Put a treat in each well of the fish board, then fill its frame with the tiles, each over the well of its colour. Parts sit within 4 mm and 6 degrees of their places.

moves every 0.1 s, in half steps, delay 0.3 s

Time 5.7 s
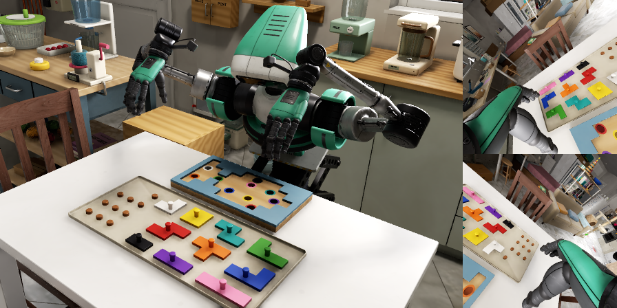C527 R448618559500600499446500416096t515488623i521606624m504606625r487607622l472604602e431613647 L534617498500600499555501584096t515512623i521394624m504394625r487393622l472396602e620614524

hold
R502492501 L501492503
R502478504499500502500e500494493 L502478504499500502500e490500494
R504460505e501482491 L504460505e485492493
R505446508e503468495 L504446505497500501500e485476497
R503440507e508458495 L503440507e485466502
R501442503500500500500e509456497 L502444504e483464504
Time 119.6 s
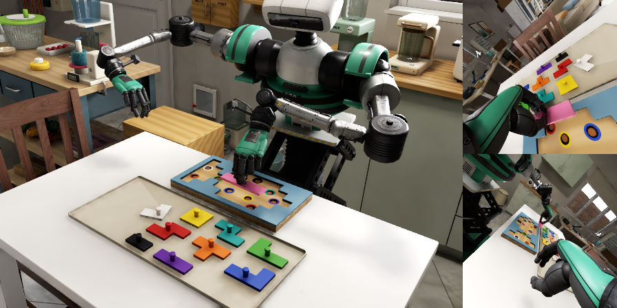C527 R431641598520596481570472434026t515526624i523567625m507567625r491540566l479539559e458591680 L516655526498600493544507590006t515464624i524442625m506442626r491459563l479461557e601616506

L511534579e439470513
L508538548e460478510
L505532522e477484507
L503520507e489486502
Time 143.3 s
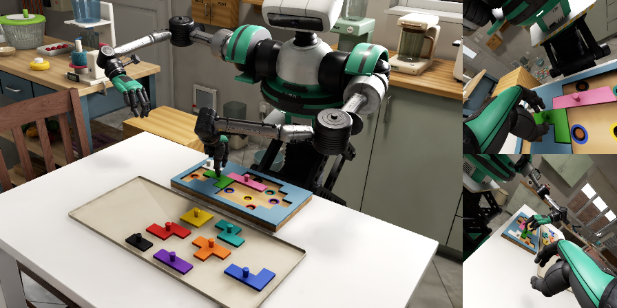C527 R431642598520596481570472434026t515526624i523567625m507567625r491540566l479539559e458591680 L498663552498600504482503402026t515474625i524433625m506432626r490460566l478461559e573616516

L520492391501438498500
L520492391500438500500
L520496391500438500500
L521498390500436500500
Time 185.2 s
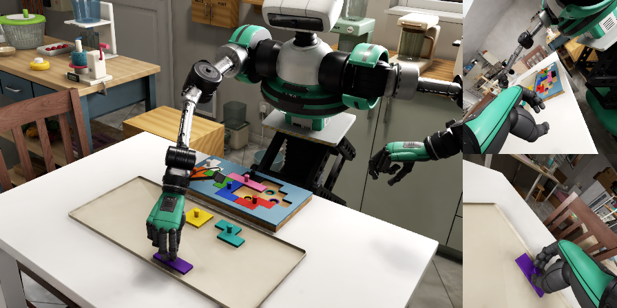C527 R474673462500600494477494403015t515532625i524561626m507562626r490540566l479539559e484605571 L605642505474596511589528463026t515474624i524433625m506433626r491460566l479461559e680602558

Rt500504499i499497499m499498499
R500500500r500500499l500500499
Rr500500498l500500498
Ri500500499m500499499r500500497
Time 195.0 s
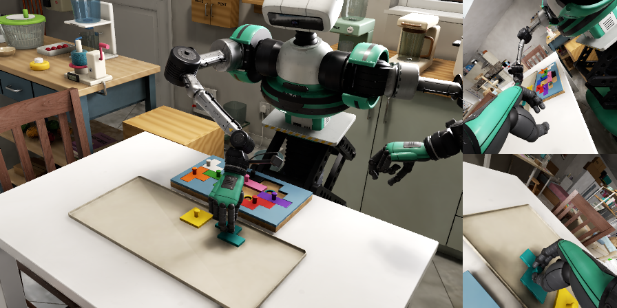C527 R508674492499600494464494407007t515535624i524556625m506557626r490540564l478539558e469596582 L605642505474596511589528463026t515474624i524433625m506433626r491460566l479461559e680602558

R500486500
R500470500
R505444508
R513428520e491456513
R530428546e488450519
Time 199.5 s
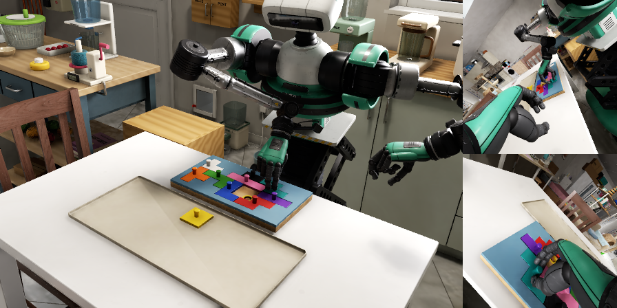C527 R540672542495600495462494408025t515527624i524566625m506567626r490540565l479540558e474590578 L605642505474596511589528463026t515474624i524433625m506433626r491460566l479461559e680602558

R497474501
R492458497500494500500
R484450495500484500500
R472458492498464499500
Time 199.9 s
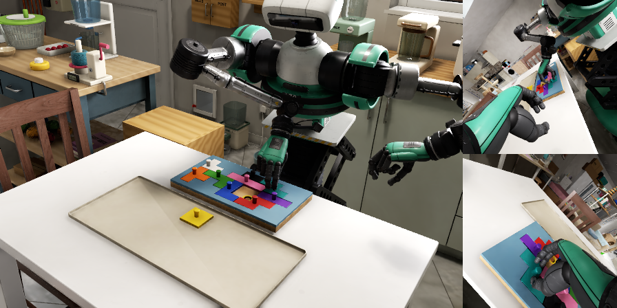C527 R540669542495600495462494408026t515526625i524567625m507567626r490540566l479539559e474588578 L605642505474596511589528463026t515474624i524433625m506433626r491460566l479461559e680602558

R464472493499446497500e427464584
R460484496499434497500
R462488500499430497500
R465494506501430498500
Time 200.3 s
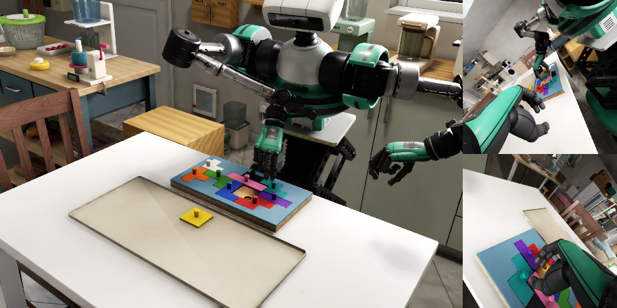C527 R535661541496600494484494401026t515526625i524567625m507567626r490540566l479539559e464581589 L605642505474596511589529463026t515474624i524433625m506433626r491460566l479461559e680602558

R466496509501432498500e465472584
R470500514500434496500e483462567
R472500518500438496500e496460550
R481500519499446497500e508454529
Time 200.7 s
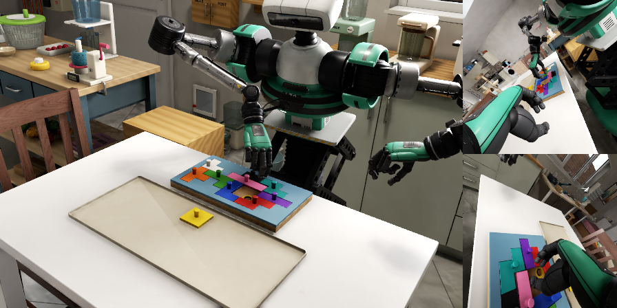C527 R528660541499600494527494404026t515526625i524567625m506567626r490540566l479539559e454578604 L605642505474596511589528463026t515474624i524433625m506433626r491460566l479461559e680602558

R485502516501458498500e518454509
R487502513500464500500e503486509
R487504513500466500500e476538523
R488512526501468498500e460572536
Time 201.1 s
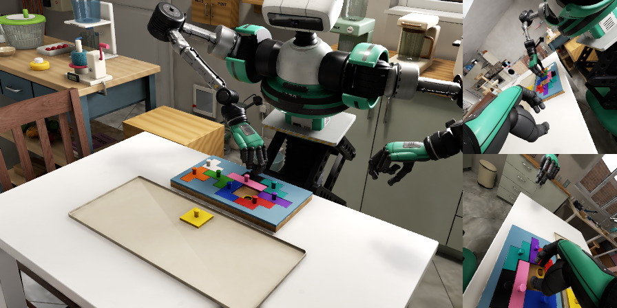C527 R523660545504600495563494423026t515526625i524567625m506567626r490540566l479539559e453571615 L605642505474596511589528463026t515474624i524433625m506433626r491460566l479461559e680602558

R486520534501474498500e461576542
R490520527500484500500e473558530
R495514511e488536516
Re494516501
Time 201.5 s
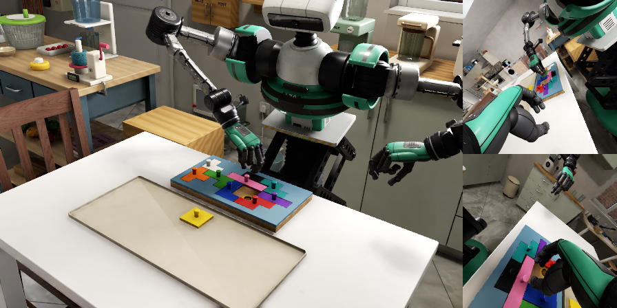C527 R521662549505600497579494439026t515526625i524567625m506567626r490540566l479539559e450575619 L605642505474596511589528463026t515474624i524433625m506433626r491460566l479461559e680602558

R501502498
hold
hold
hold
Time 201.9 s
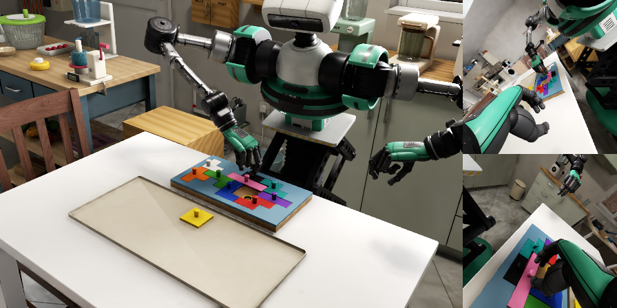C527 R520665551505600497581494442026t515526625i524567625m506567626r490540566l479539559e446583624 L605642505474596511589528463026t515474624i524433625m506433626r491460566l479461559e680603558

hold
hold
R499508502
R499518502t500504500i500498500m500496499e496520500
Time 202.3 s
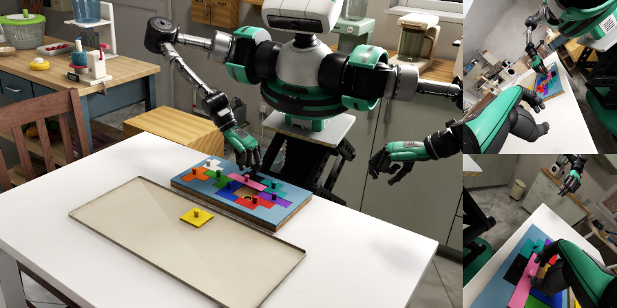C527 R520665551505600497581494442026t515526625i524567625m506567626r490540566l479539559e446583623 L605642505474596511589528463026t515474624i524433625m506433626r491460566l479461559e680603558

R499526502500498500500t500506500i500496500m500494499e495530497
R499528502i500496500m500494500e494534498
R499522502t500505500i500496500m500495500e497520498
R499516502t500505500i500496500m500495500e499514497
R500506500t500505500i500496500m500495500e501504498
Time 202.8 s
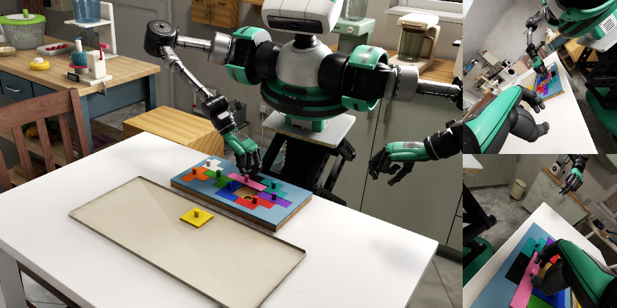C527 R520668551505600497582494443020t515529625i524565625m506564625r490540566l479539559e446587623 L605642505474596511589528463026t515474624i524433625m506433626r491460566l479461559e680604558

Rt500501500i500495500m500497500e502500497
Ri500495500m500500499
Ri500495500
Rt500502500i500498500m500499500
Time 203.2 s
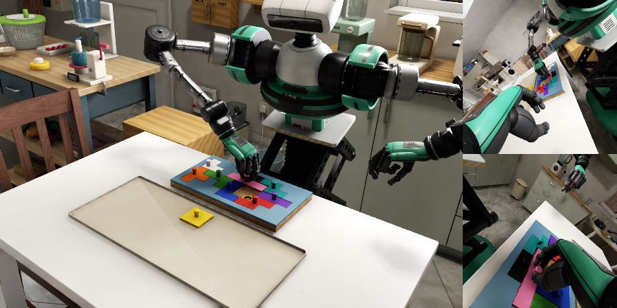C527 R519671551505600497582494443009t515535625i524560625m507558626r490540566l479539559e445589622 L605642505474596511589528463026t515474624i524433625m506433626r491460566l479461559e680603558

Rt500506499m500497500r500500499l500500499
Ri499500499r500500498l500500498
Ri499498499
Rr500501498
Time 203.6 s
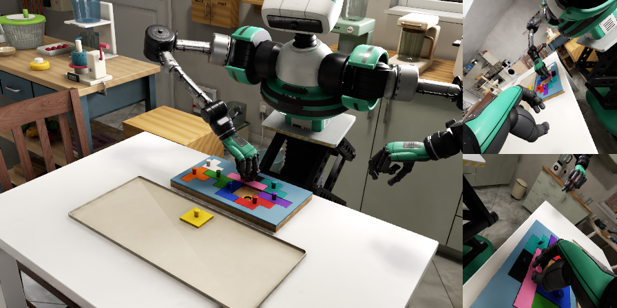C527 R519671551505600497582494443008t515534625i524556626m507558625r490540566l479539559e445589623 L605642504474596511589528463026t515474624i524433625m506433626r491460566l479461559e680603558

Rt501504499m500497499l501501499
hold
Re498502503
R500498500499502502500e496508507
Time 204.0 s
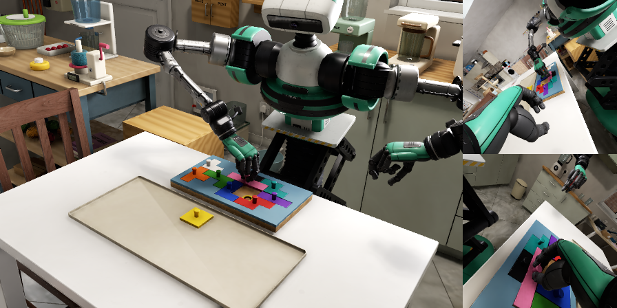C527 R519671551505600497582494443007t515535625i524557626m507557626r490541563l478539558e445589623 L605642505474596511589528463026t515474624i524433625m506433626r491460566l479461559e680603558

Re495512508
hold
hold
hold
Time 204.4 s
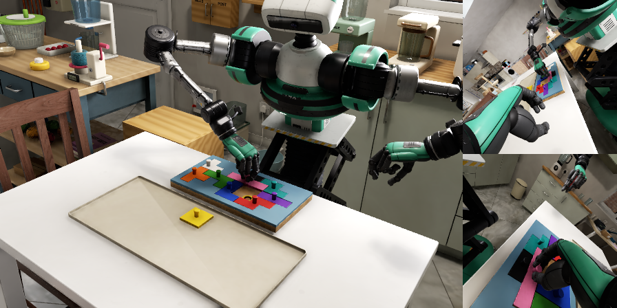C527 R519671551505600496582494443006t515535625i524557626m507557626r490541563l479540557e445590623 L605642505474596511589528463026t515474624i524433625m506433626r491460566l479461559e680604558

hold
hold
hold
R501500503t500503499i500498499m499498499
R501502503t500501500i500499500m500499500
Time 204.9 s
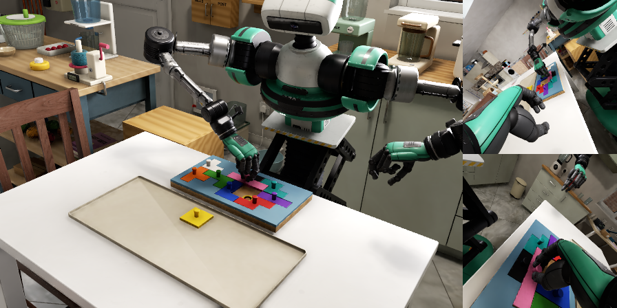C527 R519671551504600496581494442006t515535625i524557626m507557626r490541563l479540557e445591623 L605642505474596511589528463026t515474624i524433625m506433626r491460566l479461559e680604558

Rt500499500i500501500m500501500
Rt500499500i500502500m500502500
Rt500498500i500502500m500502500
Rt500497500i500503500m500503500
Rt500495500i500505500m500506500r500500501
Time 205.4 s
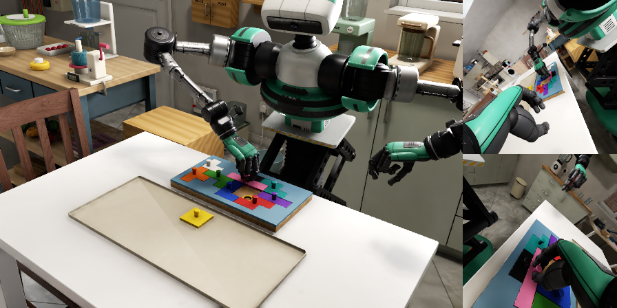C527 R519672552504600496581494442008t515534625i524557626m507557626r490541563l479540557e445591623 L605642505474596511589528463026t515474624i524433625m506433626r491460566l479461559e680604558

Rt500493500i500508500m500509500r500500502l500499501
Rl500500502
Rm500503500l500500502
Rr500499501l500500501
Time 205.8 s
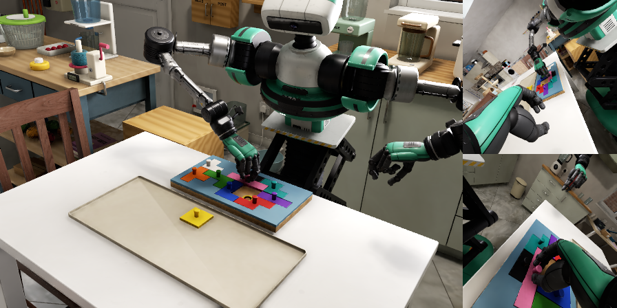C527 R519672552504600496581494442015t515531625i524561626m507561626r490541563l479540557e445591623 L605642505474596511589528463026t515474624i524433625m506433626r491460566l479461559e680604558

R500498500l500499501e505488496 Le501482498
R500486500t500500499e504482500
R498470499500500500500r500500501
R492462490
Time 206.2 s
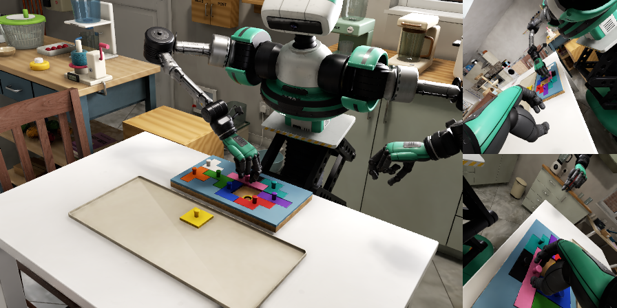C527 R519672552504600496581494442027t515526625i524567626m507568626r490540565l479539559e445591623 L605642505474596511589528463026t515474624i524433625m506433626r491460566l479461559e680603558

R481454474
R459460450
R441472429
R430484412e504514467
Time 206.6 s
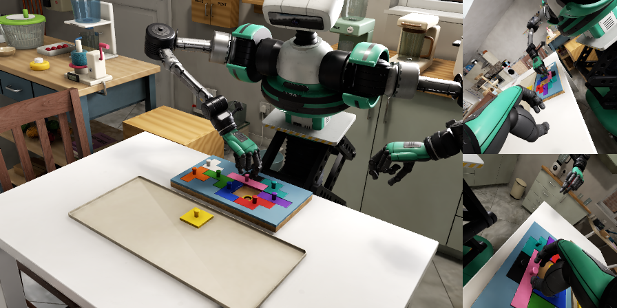C527 R518665550504600496581494442026t515526624i524567626m507568626r490540566l479539560e445588625 L605642505474596511589528463026t515474624i524433625m506433626r491460566l479461559e680601558

R426492408e508512458
R426498408e512520448
R425504409e515524443
R427516410e518530443
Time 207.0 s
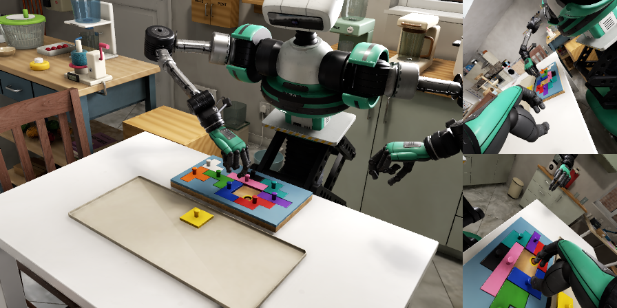C527 R506660535505600497582494442026t515526624i524567626m507567626r490540566l479539560e446591619 L605642505474596511589528463026t515474624i524433625m506433626r491460566l479461559e680602558

R429522414e523532439
R446530432e522532447
R463532455e519528460
R479528477
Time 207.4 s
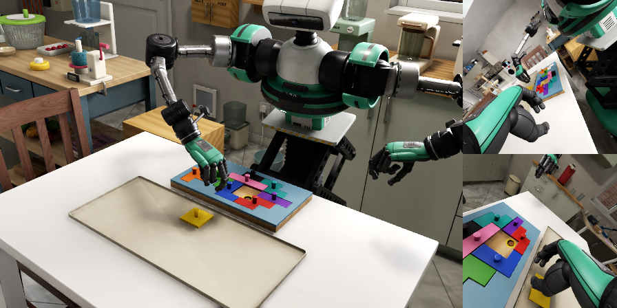C527 R493661519505600497582494443026t515526624i524567626m507567626r490540566l479539560e448595611 L605642505474596511589528463026t515474624i524433625m506433626r491460566l479461559e680601558

R491516492
R500510500
R500502500
hold
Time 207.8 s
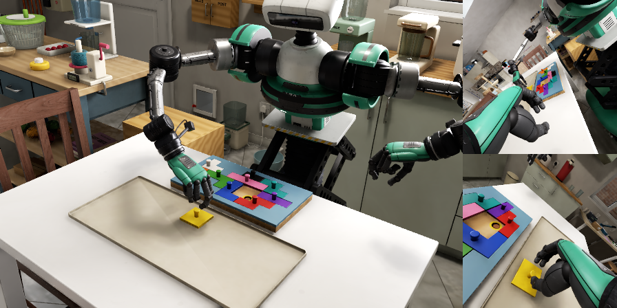C527 R485667508506600497582494442026t515526624i524567626m507567626r490540566l479539560e452601602 L605642505474596511589528463026t515474624i524433625m506433626r491460566l479461559e680601558

hold
hold
R500508500
R500516500t500502501i500496500m500496500
R500526500t500504501i500494500m500494500
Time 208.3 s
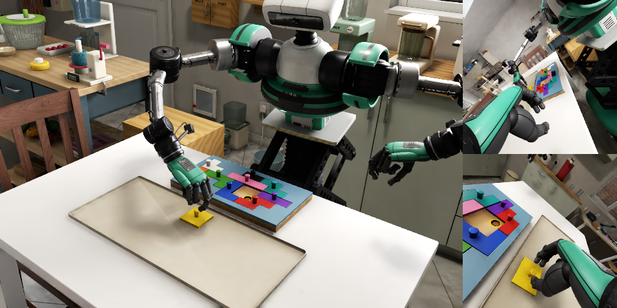C527 R485668508505600496581494442026t515526624i524567626m507567626r490540566l479539560e452601602 L605642505474596511589528463026t515474624i524433625m506433626r491460566l479461559e680601558

R500526500502498501500t500505500i500494500m500494500
R500520500t500507500i500494500m500494500
R500512500500500500500t500506500i500494500m500494500
Rt500506500i499494500m500494500
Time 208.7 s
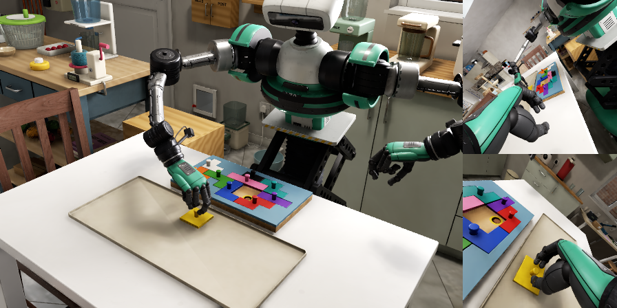C527 R485672508505600497581494442019t515529625i524563626m507563626r490540566l479539560e453603602 L605642505474596511589528463026t515474624i524433625m506433626r491460566l479461559e680601558

Rt500507499i499493499m500493499
Rt500504499i499498499m500498499
Rt501505498i500498499r500500498l500501499
Rl500501498
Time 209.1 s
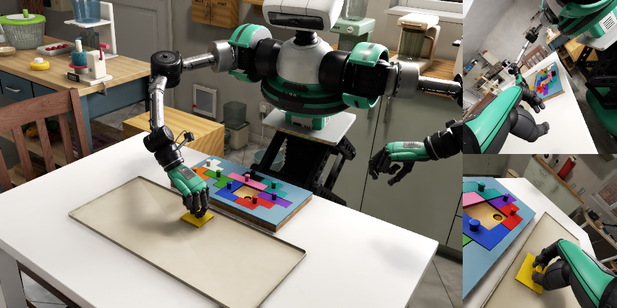C527 R485674508505600497582494443007t515534625i524556626m507556626r490540566l479539560e453605601 L605642505474596511589528463026t515474624i524433625m506433626r491460566l479461559e680601558

Rr500500497
Rt500504499m499498499l500500498
hold
hold
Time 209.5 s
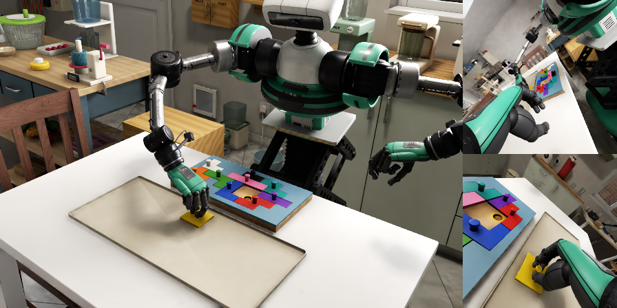C527 R485674508505600497582494443006t515535625i524556626m507556626r491540564l478540558e453605601 L605642505474596511589528463026t515474624i524433625m506433626r491460566l479461559e680601558

R500486500
R502470501
R506444506e492466509
R516428512e490456515
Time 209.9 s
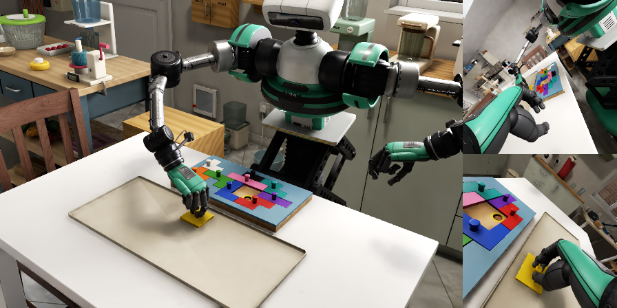C527 R485674508505600497582494443006t515535625i525556626m506556626r491540563l478540557e453605601 L605642505474596511589528463026t515474624i524433625m506433626r491460566l479461559e680601558

R537424528e486452529
R560434548500498500500e483454541
R576456563499496502500e484462540
R582472569e487466539
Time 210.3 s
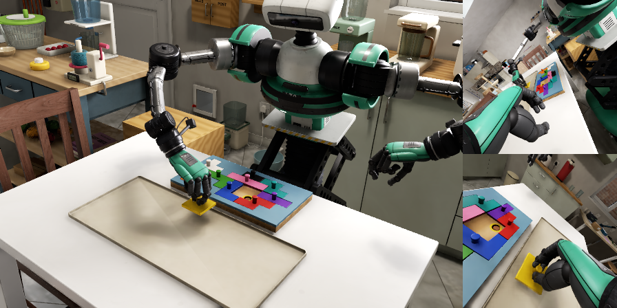C527 R488661511505600497582494443006t515535625i525556626m506556626r491540563l478540557e451596605 L605642504474596511589529463026t515474624i524433625m506433626r491460566l479461559e680601558

R583490570497496501500e491472532
R583504570e495478523
R581522566500498500500e500482512
R571534560500498500500e501490503
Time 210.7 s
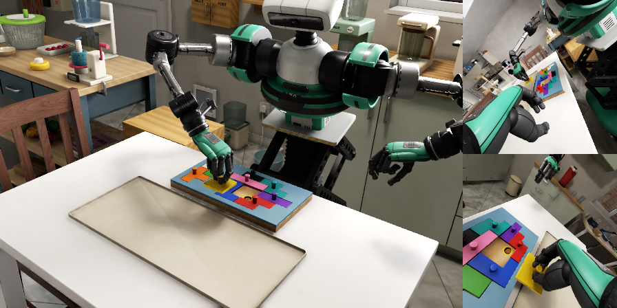C527 R504654524503600495583495444006t515535625i525556626m506556626r491540563l478540557e448589613 L605642505474596511589529463026t515474624i524433625m506433626r491460566l479461559e680601558

R550540541e503496495
R525548523
R508530505
R501522503
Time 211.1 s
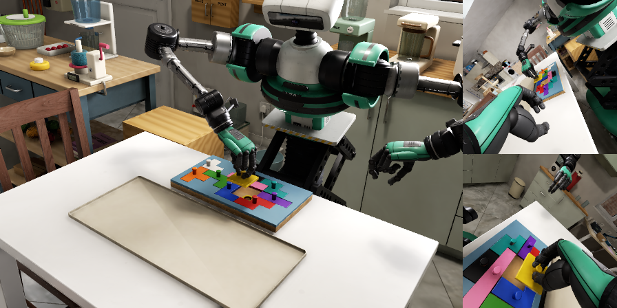C527 R517660535503600494584495446006t515535625i525556626m506556626r491540563l478540557e448586614 L605642505474596511589528463026t515474624i524433625m506433626r491460566l479461559e681601558

R500508500
hold
hold
hold
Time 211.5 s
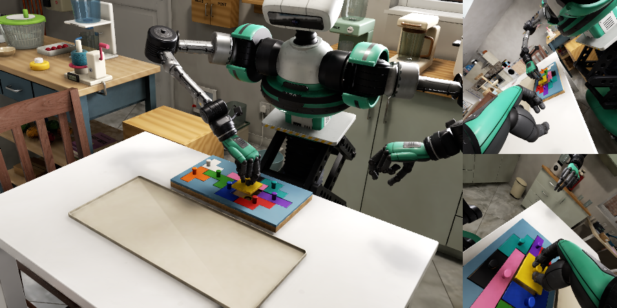C527 R519666537503600495584495446006t515535625i525556626m506556626r491540563l478540557e448588613 L605642505474596511589528463026t515474624i524433625m506433626r491460566l479461559e680601558

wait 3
R498502499
R498508499499502497500
R498512499
R500514500499500497500
R500514500
R500514500
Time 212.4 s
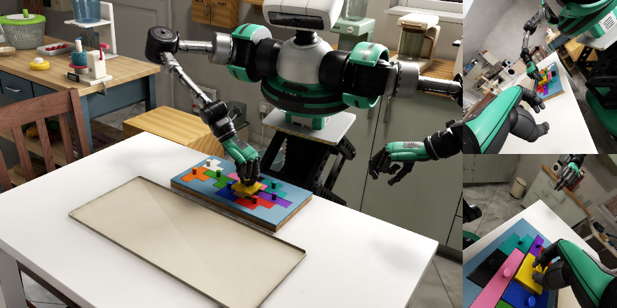C527 R519667536504600495583494445006t515535625i525556626m506556626r491540563l478540557e448589613 L605642505474596511589528463026t515474624i524433625m506433626r491460566l479461559e680601558

R498512499
R498510499500502500500t500502499
R500508500t500501500i500499500m500499500
R501504503500504500500t500499500i500501500m500501500
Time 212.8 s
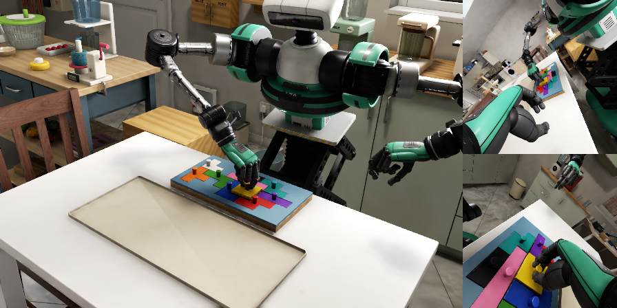C527 R519670536505600494583493445006t515535625i525556626m506556626r491540563l478540557e448591612 L605642505474596511589528463026t515474624i524433625m506433626r491460566l479461559e680601558

Rt500499500i500502500m500502500
R500500500t500498500i500503500m500503500
Rt500498500i500503500m500503500
Rt500495500i500507500m500506500r500500501l500500501
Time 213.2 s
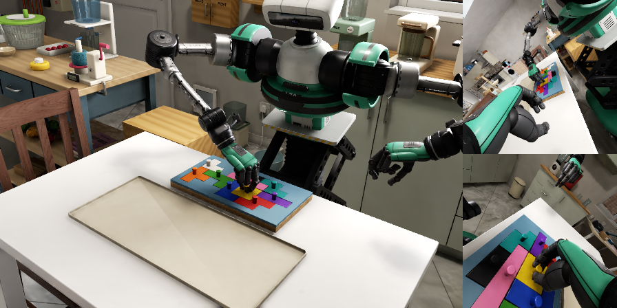C527 R519671536505600494583493444007t515534625i525556626m506556626r491540563l478540557e448591612 L605642505474596511589528463026t515474624i524433625m506433626r491460566l479461559e680601558

Rt500493500i499509500m500508500r500500502
Rl500500502
Rt501497500r500500502
hold
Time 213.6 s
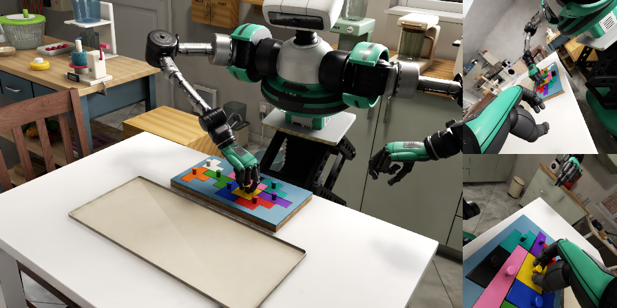C527 R519672536505600494582493444015t514532625i525561626m506561626r491540563l478540557e448591612 L605642505474596511589528463026t515474624i524433625m506433626r491460566l479461559e680601558

R500498500l501500501
R500486500e501488503
R497472501e499484509
R491450506e494478525
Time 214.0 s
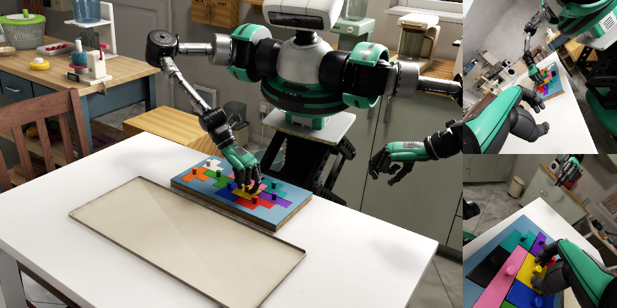C527 R519672536505600494582493444026t515527625i524568626m506567626r491540566l478540559e448591612 L605642505474596511589528463026t515474624i524433625m506433626r491460566l479461559e680601558

R481434514499502497500t500498500i500501500m500502500e488480545
R457430530498502496500t500493500i500507500m500507500
R436438544498504496500t500488500i500512500m500513500
R421452556498504496500t500484500i500515500m500516500
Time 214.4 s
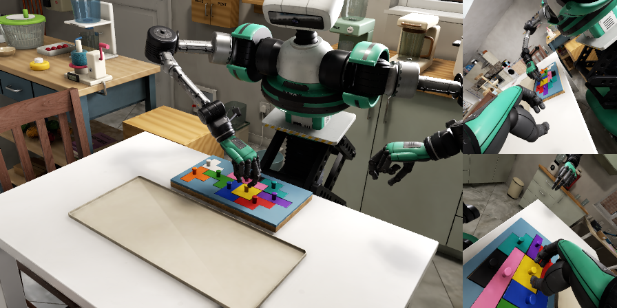C527 R517662538505600494582492443027t515526625i524568626m506568626r491540566l479539559e447587617 L605642505474596511589528463026t515474624i524433625m506433626r491460566l479461559e680601558

R416460560497504493500t500485499i500514499m500515499
R413470561497504493500
R412476563499504494500t500495500
R411480564499504494500
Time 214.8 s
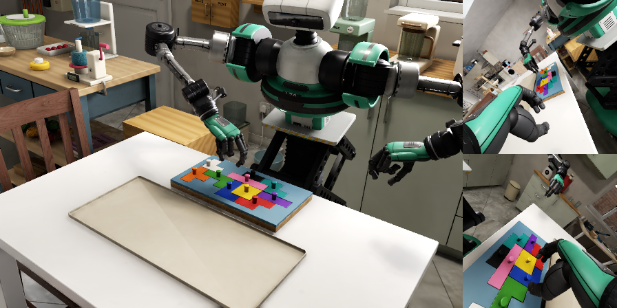C527 R504652546508599491580489441056t515512625i524582626m506583626r491540566l479539559e444589633 L605642505474596511589529463026t515474624i524433625m506433626r491460566l479461559e680601558

R410482563499504494500i500501500
R408484562499504494500
R410488563499504494500
R408490562499504494500
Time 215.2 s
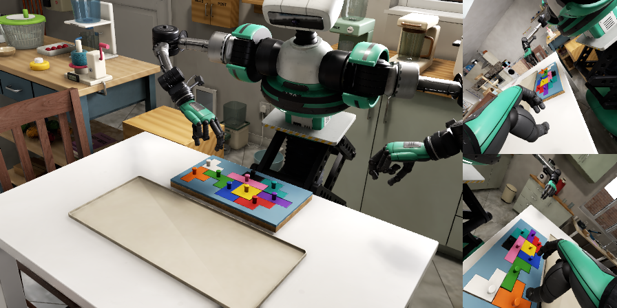C527 R487647559512599488578484439070t515504624i524589625m506589625r491540566l479539559e446595657 L605642505474596511589529463026t515474624i524433625m506433626r491460566l479461559e680601558

R408490562498504496500e530520550
R407492564498504496500e528520542
R409494565499504494500e524520532
R407492564499504494500e519514526
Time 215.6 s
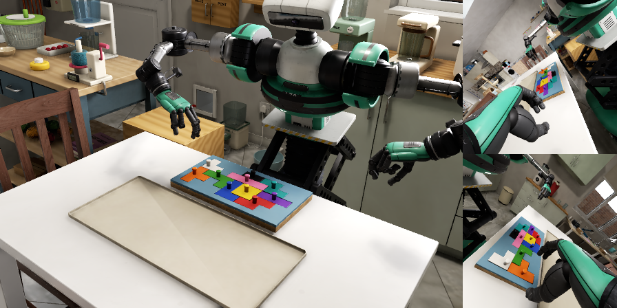C527 R466644573516598485575479437070t515504625i524589625m506589625r491540566l479539559e454600675 L605642505474596511589529463026t515474624i524433625m506433626r491460566l479461559e680601558

R409496565498504496500
R410498563498504496500
R415500559499504494500
R428500549
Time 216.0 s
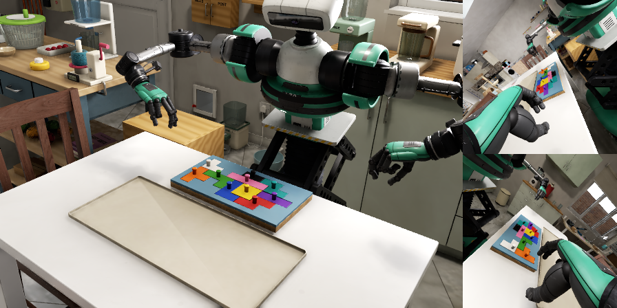C527 R450642585518597483572475436070t515504625i524589625m506589625r491540566l479539559e458603680 L605642505474596511589528463026t515474624i524433625m506433626r491460566l479461559e680601558

R448500536
R467500522502500501500
R482502513
R492502505
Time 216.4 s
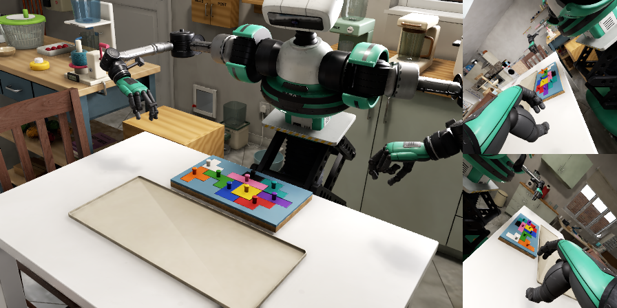C527 R433642596521596481570471435070t515504625i524589625m506589625r491540566l479539559e459604681 L605642505474596511589528463026t515474624i524433625m506433626r491460566l479461559e680602558

hold
hold
hold
hold
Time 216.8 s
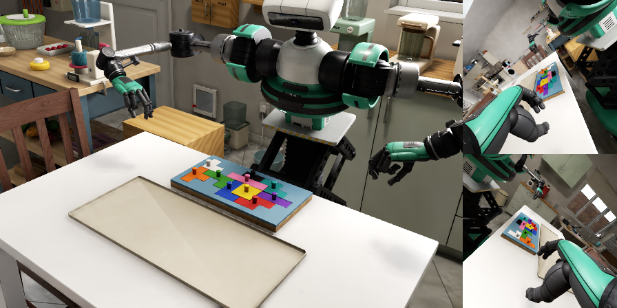C527 R431642598521596481570472435070t515504625i524589625m506589625r491540566l479539559e458603681 L605642505474596511589528463026t515474624i524433625m506433626r491460566l479461559e680602558

hold
hold
hold
hold
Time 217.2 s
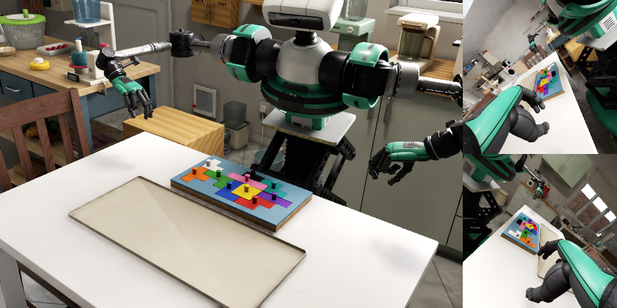C527 R431642598521596481570472435070t515504625i524589625m506589625r491540566l479539559e458603681 L605642505474596511589528463026t515474624i524433625m506433626r491460566l479461559e680602558

hold
hold
hold
hold
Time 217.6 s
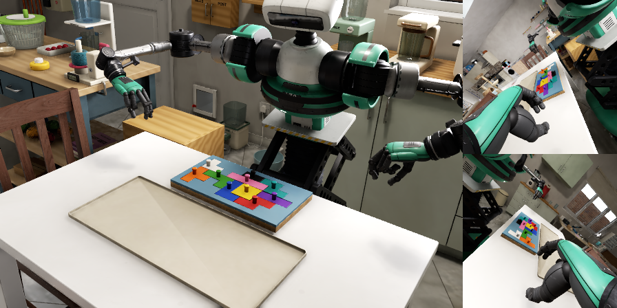C527 R431642598521596481570472435070t515504625i524589625m506589625r491540566l479539559e458603681 L605642505474596511589528463026t515474624i524433625m506433626r491460566l479461559e680602558

done
